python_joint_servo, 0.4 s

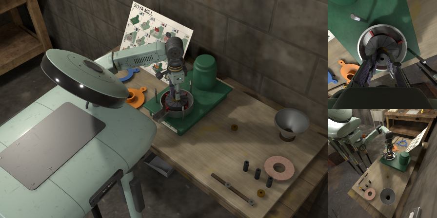R joints -70 104 69 116 68 102 165, 622 64 164, 0 0 -100, -58 -81 0, 27. Torso joints 588. Base. Camera -303 -647 1285, 53 45 -72, 61 -79 -5
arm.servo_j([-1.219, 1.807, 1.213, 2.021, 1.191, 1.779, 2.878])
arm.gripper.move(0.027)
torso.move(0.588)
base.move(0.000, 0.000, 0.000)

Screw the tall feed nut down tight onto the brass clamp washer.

arm.servo_j([-1.232, 1.832, 1.229, 2.022, 1.176, 1.751, 2.678])
arm.gripper.move(0.042)
